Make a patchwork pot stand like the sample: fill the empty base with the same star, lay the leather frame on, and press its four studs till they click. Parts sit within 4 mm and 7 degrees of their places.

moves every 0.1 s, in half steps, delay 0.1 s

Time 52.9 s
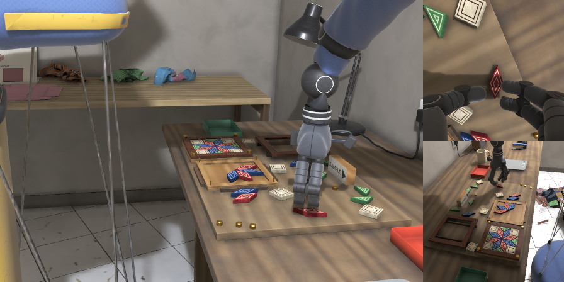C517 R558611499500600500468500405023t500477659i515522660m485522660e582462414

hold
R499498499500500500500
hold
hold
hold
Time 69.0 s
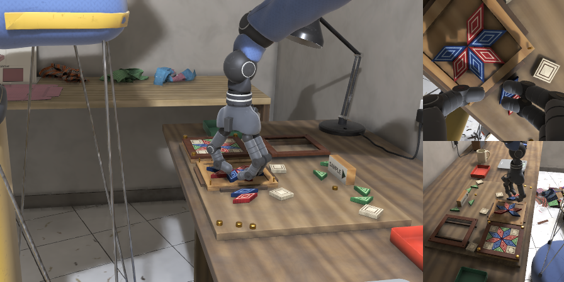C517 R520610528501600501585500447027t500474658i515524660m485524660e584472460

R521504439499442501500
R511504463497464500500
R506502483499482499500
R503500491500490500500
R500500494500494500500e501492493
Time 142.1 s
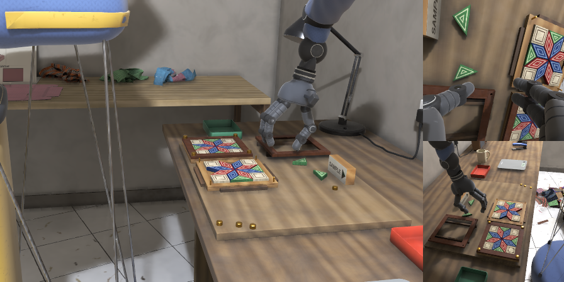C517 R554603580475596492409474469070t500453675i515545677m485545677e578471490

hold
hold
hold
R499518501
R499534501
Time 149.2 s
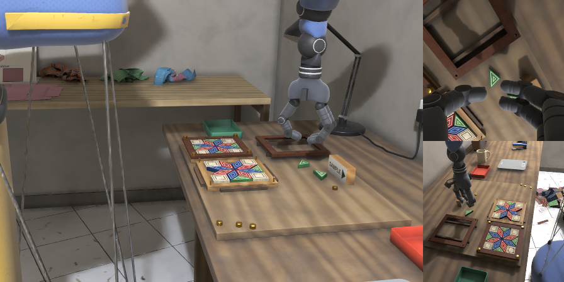C517 R569601575501600499591499459020t500477659i515520660m485520660e580440497

R497542500501494501500
R497540500
R497528500
R499516501
R499510501
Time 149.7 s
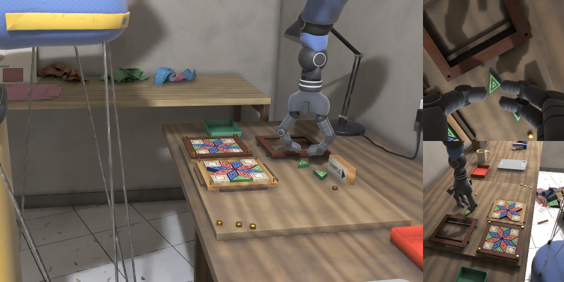C517 R569610575500600500594500465020t500477659i515520660m485520660e580447497

hold
R496500501
hold
hold
hold
R499514501
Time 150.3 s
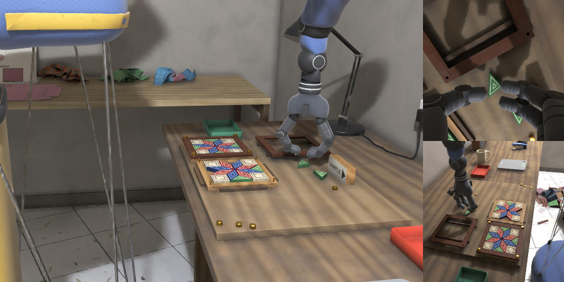C517 R569611575500600500593500464020t500477659i515520660m485520660e580448497

R499528501
R499530501
R499520501
R497510500
hold
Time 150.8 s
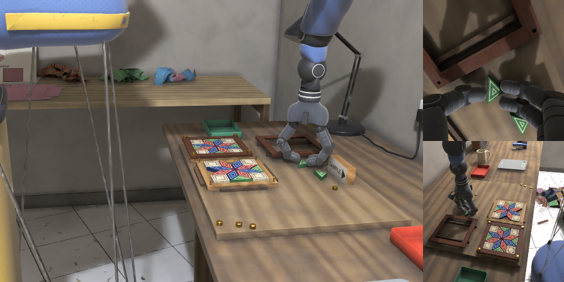C517 R569617575500600500593500464020t500477659i515520660m485520660e579453498

hold
hold
Rt500505500i500495500m500495500
hold
Rt500504500i500495500m500495500
Rt500503500i500495500m500495500
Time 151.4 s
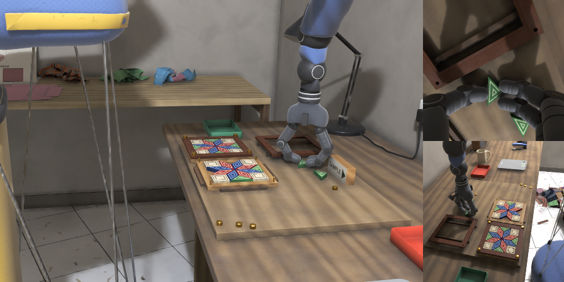C517 R569617575500600500593500464013t500481659i515517660m485517660e579453498

Rt500500499i500499499m500499499
Rt500502498i500498498m500498498
Rt500504497i500497497m500497497
hold
R494488500t500505497i500496498m500496498
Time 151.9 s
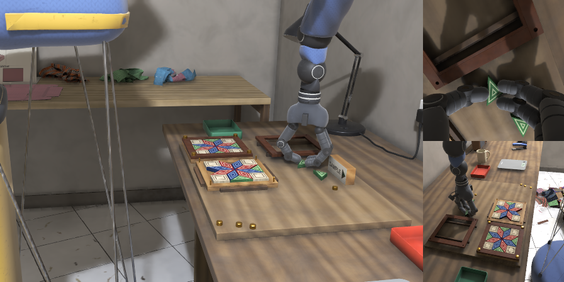C517 R569617575500600500593500464012t500481659i515516660m485516660e579453498

R486472500500506500500e507508479
R459464496500522500500e514536449
R421470489499542499500e511556446
R392480484499558499500
R380486485499566499500
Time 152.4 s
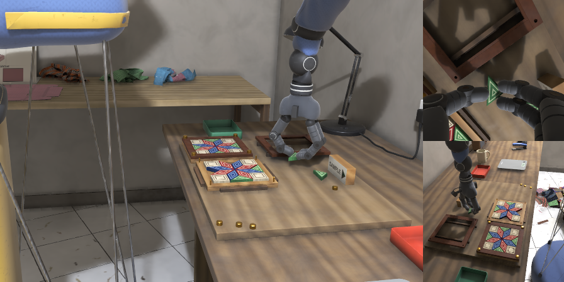C517 R560611574500600501586500449012t500481659i515516660m485516660e581459490

R373490487499570501500
R373494487499570501500
R388496485499562499500
R404498487499552499500
R429500492499538501500
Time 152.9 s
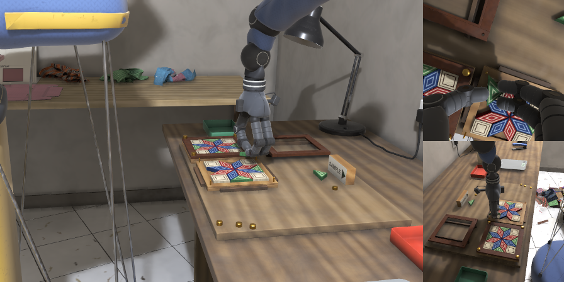C517 R528609569500600500540500408012t500481658i515516660m485516660e579472489

R456502496499524501500
R477502497500512500500
R487502499500506500500
R492500500
hold
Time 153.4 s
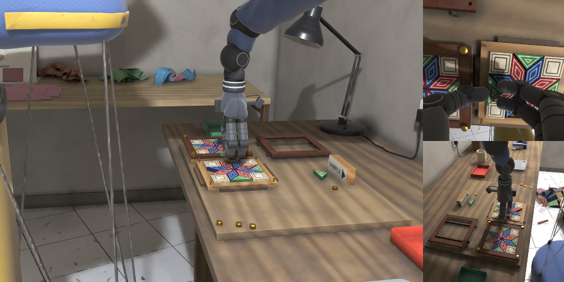C517 R517610568500600500519500402012t500481658i515516660m485516660e577478491

R496498501500502500500
hold
hold
hold
R497510503503500500500
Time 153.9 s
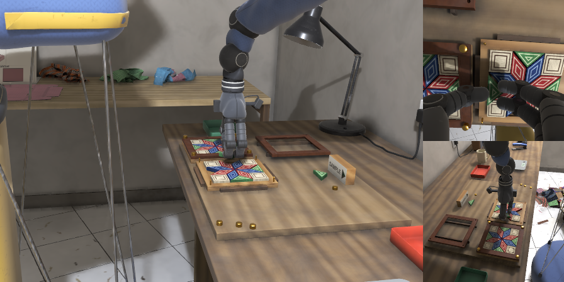C517 R517610568500600500518500402012t500481658i515516660m485516660e576478491

R497520503504502499500
R497518500
R499508499501500499500
R499504499
R499504499
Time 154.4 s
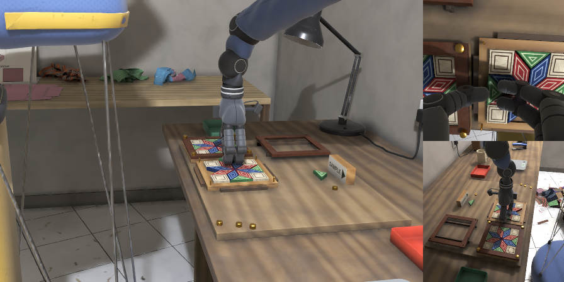C517 R517614568501600502517502402012t500481658i515516660m485516660e576481489

hold
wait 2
Rt500503499i500498499m500498499
Rt500501500i500499500m500499500
Rt500498500i500502500m500502500
hold
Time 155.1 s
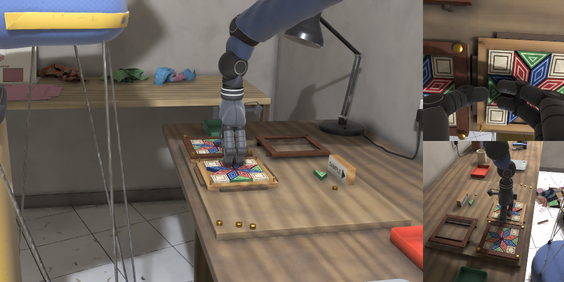C517 R517614568501600502517502402012t500481659i515516660m485516660e576481489

Ri500502500m500502500
hold
R499484501i500501500
R499456501t500501500
R499446501499500501500
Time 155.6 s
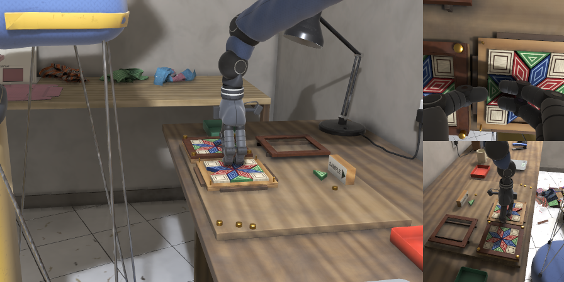C517 R517613568501600503517502402016t500479659i515518660m485518660e576481489

R497460500496500501500
R496476501
R497484503497500500500
R497488500497500500500
hold
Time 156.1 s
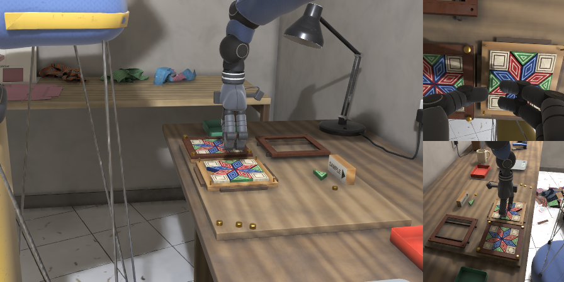C517 R517604568500600501517501402015t500480659i515519660m485518660e578474490

R497496500
Re500494503
hold
hold
hold
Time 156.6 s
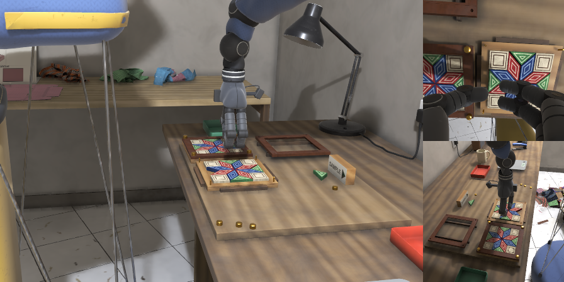C517 R517603568500600500517500402015t500480659i515519660m485518660e578473491

R527496493496502499500t500492500i500508500m500509500
R558492484493504499500t500483502i500517501m500517501
R575492481492504500500t500481508i500523514m500523514
R579494480490504499500t500481516i500518516m500518516
R578496478489504497500i500510511
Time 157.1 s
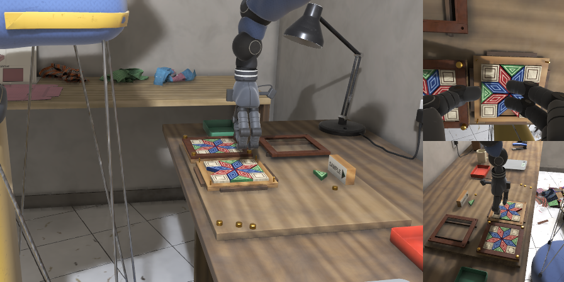C517 R527602565500600496515496401046t500465662i515534665m485534665e580470487

R578496478489504497500i500504504m500504504
R579498480491506497500
R580498478491506497500t500498500
R579498477490504499500t500500499
R578498478490504499500
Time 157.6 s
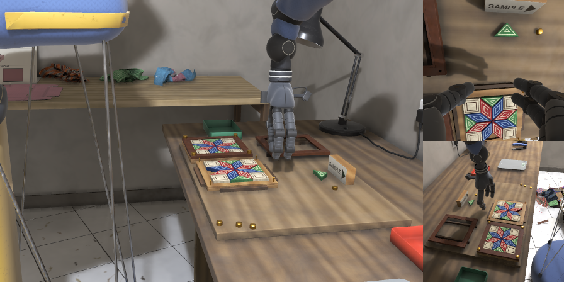C517 R550602558501599487511487401070t500453676i515546676m485545676e582465481

R580500478490504499500
R580500478489504497500e501486504
R576500480489504497500e500484508
R569500481491504497500
R549502487494504497500
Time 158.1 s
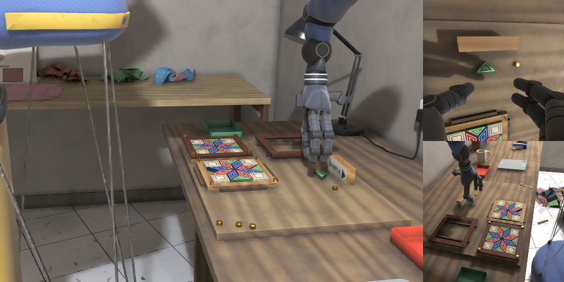C517 R572603551501597477507477403070t500453675i515546676m485545676e583461481

R527502493
R511500497499500499500
R504500499499500499500
R503500500
hold
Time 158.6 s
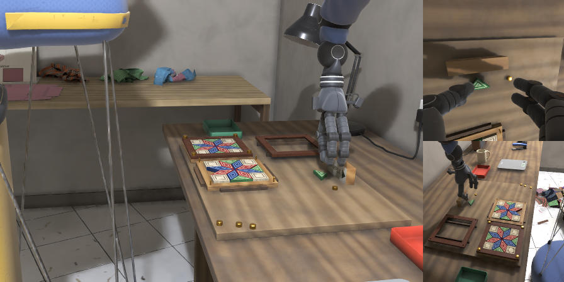C517 R580603549501597475505474403070t500453675i515546676m485545676e583461481

hold
hold
R497516500
R497534500
R496534501
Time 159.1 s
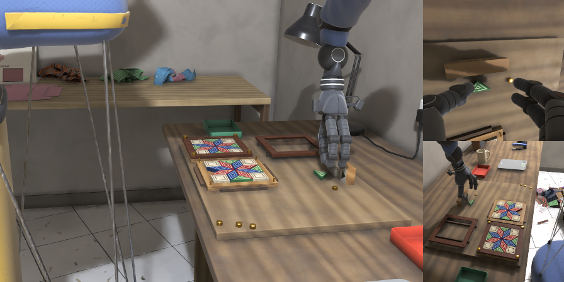C517 R581606548501597474505474404070t500453675i515546676m485545676e583462481

R499522501
R496514499
R491510494
R487504490
R480502486
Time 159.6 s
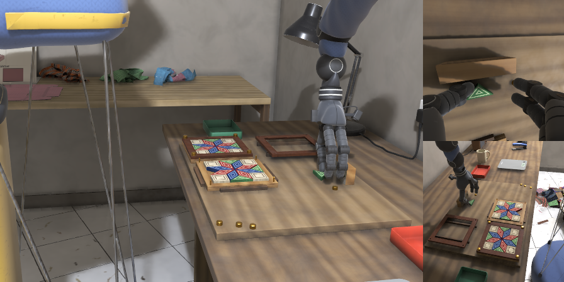C517 R580612548501597475505475403070t500453675i515546676m485545676e582466482

R477502483
R476502482
R476502482
R476502482
R474502480
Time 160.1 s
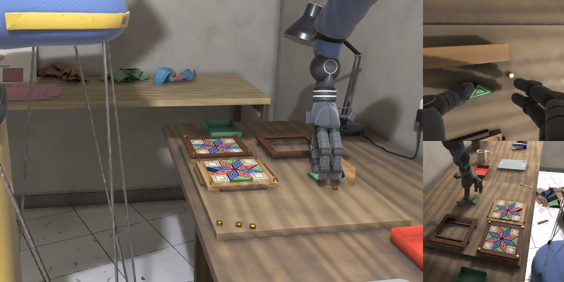C517 R575612544502597475504475403070t500453675i515546676m485545676e583466478

R476500482
R479496485
R486490489
R493480496
R497472500
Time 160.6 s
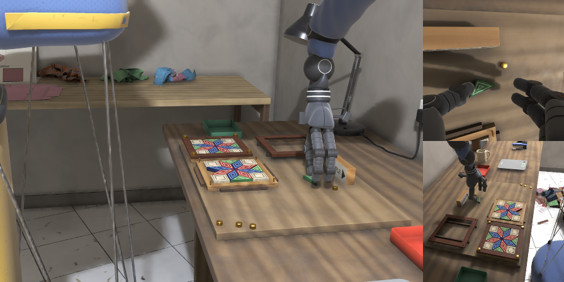C517 R571611540501597475505475403070t500453675i515546676m485545676e583466475

R499468501
R499468501
R499478501
hold
hold
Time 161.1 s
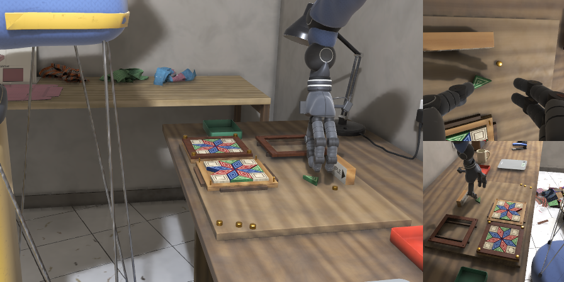C517 R571604540501597475505475403070t500453675i515546676m485545676e584462473

hold
R499482504504520499500t500506492i500491487m500492487
R497468509510542499500t500511487i500488484m500488484
R497472509516558498500t500511486i500489487m500489487
R496486510518570496500t500508491i500491495m500491495
R497496511520574491500i500497498m500498498e502526424
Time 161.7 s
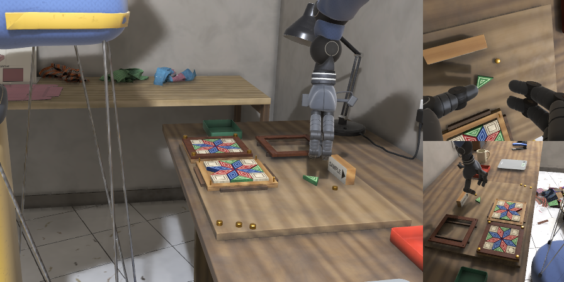C517 R570600542496598481478481404047t500464663i515533662m485533662e586462465

R496502513520572489500t500503498i500496499m500496499e499526429
R496504513517564489500t500501502i500499499m500499499
R494508511511550491500t500495505i500497499m500496499
R496526507507526496500t500500501i500499500m500499500
R496546501503508497500t500504498
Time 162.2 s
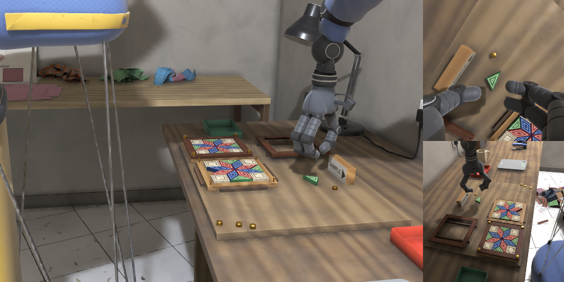C517 R570601545499600499425498434038t500467661i515528660m485528660e585469450

R497542500
R497528500
R499514501
R497508500
R497504500
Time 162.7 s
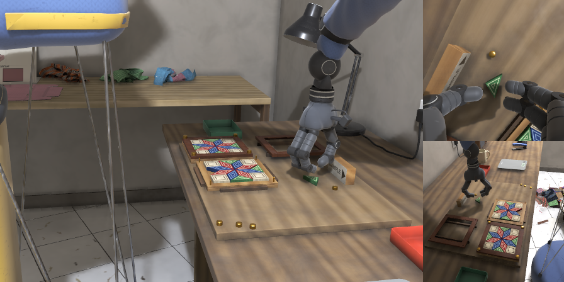C517 R570610545500600500423500437034t500471659i515528660m485527660e584476450

R499502501
hold
hold
hold
R496512501
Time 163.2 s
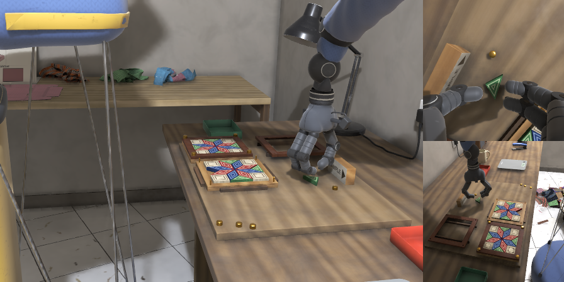C517 R570611545500600500423500436034t500471659i515528660m485527660e584476450

R496528501
R497528500
R499518501
R499508501
hold
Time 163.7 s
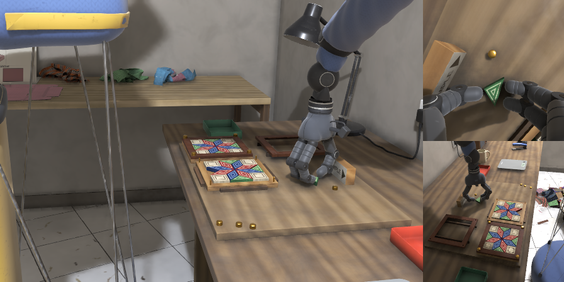C517 R570617545500600500423500436034t500471659i515528660m485527660e583480451

R497498500
hold
Rt500503499i500496500m500496500
Rt500504499i500495500m500495500
Rt500504500i500495500m500495500
Rt500503500i500495500m500495500
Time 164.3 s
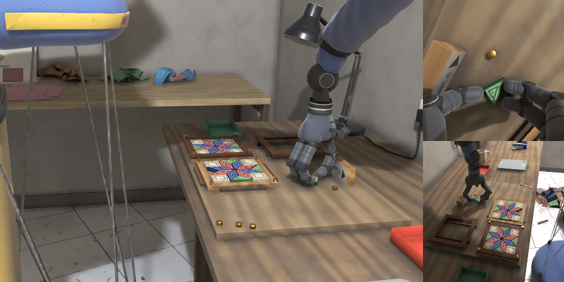C517 R570617545500600500423500436029t500473658i515525660m485525660e583480451

Rt500503500i500495500m500495500
Rt500503500i500495500m500495500
Rt500499500i500501500m500495500
Rt500500499i500499499m500499499
Rt500503498i500498499m500498499
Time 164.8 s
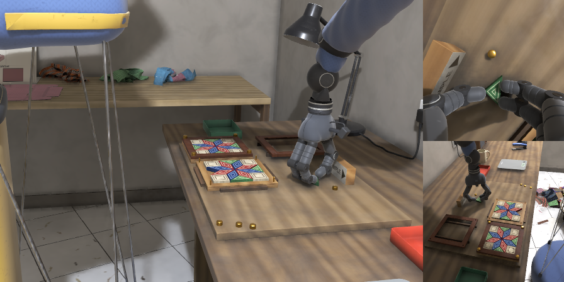C517 R570617545500600500423500436021t500476659i515520660m485519661e583480451

Rt500505497i500496498m500498498
R496496501t500505498
R490482501500502500500t500506498i500495499m500496499
R477466503500506500500
R441466506500514500500
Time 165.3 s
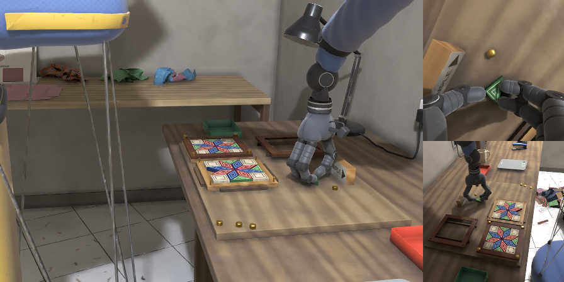C517 R569616545500600500422500437021t500476659i515520660m485519660e583480450

R405476508500520500500i500495498m500496498e497508514
R384484509499524501500
R378488509499526501500
R377492508497526500500
R377492511499526499500e492512559
